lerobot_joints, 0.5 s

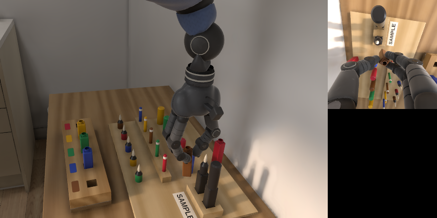R joints 114 22 -121 89 -69 22 -42, 857 -115 114, 1 0 -100, -96 -29 -1, 13, tips 0 -18 176, 15 16 177, -15 18 179. Torso joints 591. Camera 719 -651 517, 11 87 -47, 99 -9 6
{"j1.pos": 114.0, "j2.pos": 22.4, "j3.pos": -120.7, "j4.pos": 89.2, "j5.pos": -69.0, "j6.pos": 21.7, "j7.pos": -41.6, "grip.pos": 8, "thumb_x.pos": 0.0, "thumb_y.pos": -18.1, "thumb_z.pos": 176.0, "index_x.pos": 15.2, "index_y.pos": 16.0, "index_z.pos": 176.9, "middle_x.pos": -15.2, "middle_y.pos": 18.4, "middle_z.pos": 178.7, "t1.pos": 591.0}

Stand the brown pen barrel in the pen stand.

{"j1.pos": 120.5, "j2.pos": 30.0, "j3.pos": -119.1, "j4.pos": 110.0, "j5.pos": -69.1, "j6.pos": 19.9, "j7.pos": -46.5, "grip.pos": 0, "thumb_x.pos": 0.0, "thumb_y.pos": -7.7, "thumb_z.pos": 171.7, "index_x.pos": 15.2, "index_y.pos": 12.2, "index_z.pos": 175.5, "middle_x.pos": -15.2, "middle_y.pos": 6.5, "middle_z.pos": 174.2, "t1.pos": 590.9}
